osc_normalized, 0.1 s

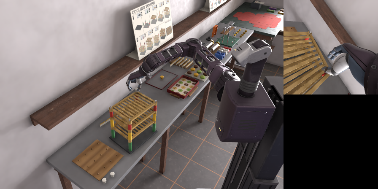R 510 -299 291, 0 0 -100, 98 -21 0, 31, tips 13 18 104, 20 61 105, 5 61 105, -8 33 55, -18 32 49. Base. Camera 431 783 1090, 3 -79 -61, -100 -4 1

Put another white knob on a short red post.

[0.038, 0.145, -0.013, 0.000, 0.003, 0.022, 0.24, 0.000, 0.000, 0.000, 0.000, 0.000, 0.000, 0.000, 0.000, 0.000, 0.000, 0.000, 0.000, 0.000, 0.006, 0.005, 0.000, 0.000, 0.000]
